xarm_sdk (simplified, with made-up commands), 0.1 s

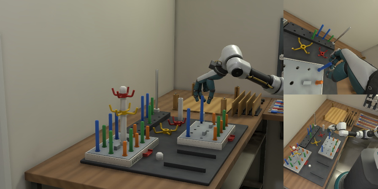R 398 -411 140, 4 -3 -100, 71 -70 5, 24, tips 14 26 124, 21 77 125, 5 52 124, -10 43 56, -21 41 51. Base. Camera 678 1271 541, -1 -98 -22, -100 1 0
arm.set_servo_cartesian([398.2, -410.6, 139.7, 177.3, -0.2, 45.2])
arm.set_gripper_position(210)
arm.move_thumb(13.7, 25.9, 124.2)
arm.move_index(21.1, 77.3, 125.5)
arm.move_middle(5.4, 52.1, 124.0)
arm.move_ring(-9.6, 43.3, 56.1)
arm.move_little(-21.3, 41.3, 51.2)
base.move(0.0, 0.0, 0.0)

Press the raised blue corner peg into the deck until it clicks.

arm.set_servo_cartesian([398.1, -410.7, 139.7, 177.3, -0.2, 45.2])
arm.set_gripper_position(227)
arm.move_thumb(13.7, 26.0, 124.2)
arm.move_index(21.1, 77.5, 125.5)
arm.move_middle(4.2, 57.0, 124.0)
arm.move_ring(-9.8, 44.1, 56.3)
arm.move_little(-20.9, 41.3, 51.2)
base.move(0.1, 0.0, 0.0)
